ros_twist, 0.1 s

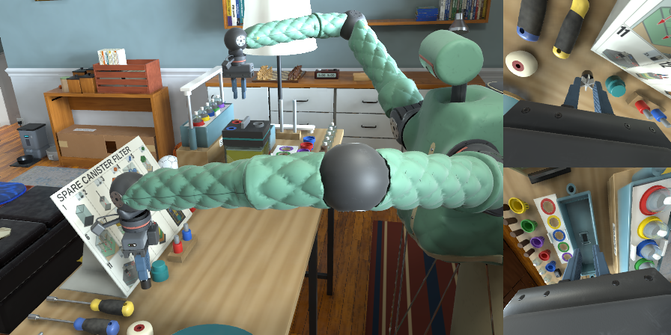R 647 -535 276, 0 0 -100, 95 -31 0, 22. L 923 278 76, 0 0 -100, -5 -100 0, 24. Base. Camera 699 1214 717, -4 -92 -39, -100 7 -5

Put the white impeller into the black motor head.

right_twist: {linear: {x: -0.003, y: 0.000, z: 0.002}, angular: {x: 0.00, y: 0.00, z: 0.00}}
right_gripper: {position: 0.022}
left_twist: {linear: {x: -0.042, y: -0.070, z: 0.169}, angular: {x: 0.00, y: -0.01, z: 0.04}}
left_gripper: {position: 0.018}
cmd_vel: {linear: {x: 0.000, y: 0.000}, angular: {z: 0.00}}
